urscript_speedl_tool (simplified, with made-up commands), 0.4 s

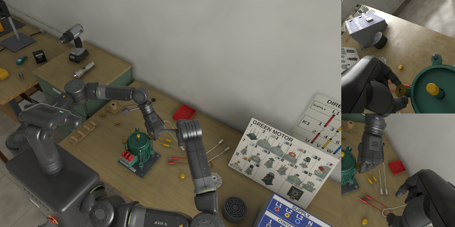R 85 875 631, 0 100 0, -1 0 100, 20, tips 15 22 124, 15 71 125, 7 44 74, -10 40 66, -21 39 60. L -35 1030 756, 0 100 0, -65 0 76, 10, tips 15 -30 125, 15 -64 125, 6 -45 65, -10 -42 57, -22 -41 52. Base. Camera 1225, 4 75 66, 100 -5 0

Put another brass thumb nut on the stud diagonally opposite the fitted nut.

right: speedl(in_tool([0.000, 0.000, 0.000, 0.00, 0.00, 0.00]), a=5)
right: rq_move(201)
right: set_thumb([0.000, 0.000, 0.000])
right: set_index([0.000, 0.000, 0.000])
right: set_middle([0.000, 0.000, 0.000])
right: set_ring([0.000, 0.000, 0.000])
right: set_little([0.000, 0.000, 0.000])
left: speedl(in_tool([0.000, 0.000, 0.000, 0.00, 0.00, 0.00]), a=5)
left: rq_move(222)
left: set_thumb([-0.001, 0.028, 0.007])
left: set_index([-0.002, -0.027, 0.005])
left: set_middle([0.000, 0.000, 0.000])
left: set_ring([0.000, 0.000, 0.000])
left: set_little([0.000, 0.000, 0.000])
set_base([0.000, 0.000, 0.000])
